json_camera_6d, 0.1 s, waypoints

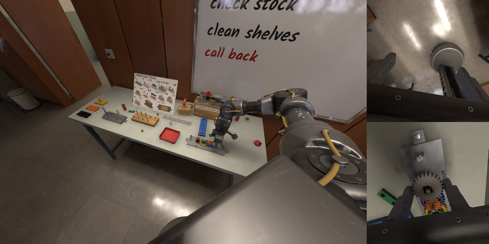R 221 142 817, 0 69 72, -34 68 -65, 54. L -574 131 259, 0 70 72, 88 -34 33, 110. Base. Head -28 46. Camera 747, 0 -70 -72
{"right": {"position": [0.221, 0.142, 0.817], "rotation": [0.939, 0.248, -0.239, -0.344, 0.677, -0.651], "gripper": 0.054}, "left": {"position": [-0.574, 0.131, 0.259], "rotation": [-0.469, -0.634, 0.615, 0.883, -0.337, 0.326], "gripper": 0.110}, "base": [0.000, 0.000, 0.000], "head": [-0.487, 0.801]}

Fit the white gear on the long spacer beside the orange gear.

{"right": {"position": [0.221, 0.144, 0.820], "rotation": [0.939, 0.247, -0.240, -0.344, 0.677, -0.650], "gripper": 0.044}, "left": {"position": [-0.574, 0.130, 0.259], "rotation": [-0.469, -0.634, 0.614, 0.883, -0.337, 0.326], "gripper": 0.110}, "base": [-0.001, 0.000, 0.000], "head": [-0.476, 0.806]}
